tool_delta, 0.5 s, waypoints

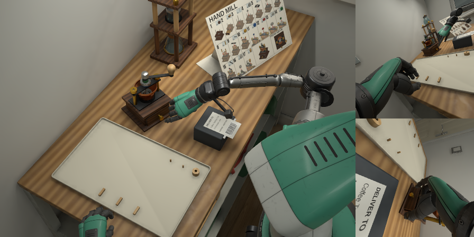R -9 1077 888, -37 81 45, -77 0 -64, 55, tips 15 -1 125, 15 95 125, 6 43 75, -10 40 66, -21 39 59. L -201 1036 453, 13 83 54, 20 51 -84, 16, tips 15 -32 124, 21 -62 125, 4 -62 125, -13 -63 122, -28 -65 109. Base. Camera 2004, -1 78 63, 100 1 0

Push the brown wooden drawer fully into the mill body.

R474500419500500500514t500490499i500509499m500501500r500500500l499500500 L500500500500500500501t500500500i500500500m500499500r500499500l500501500 B500500500
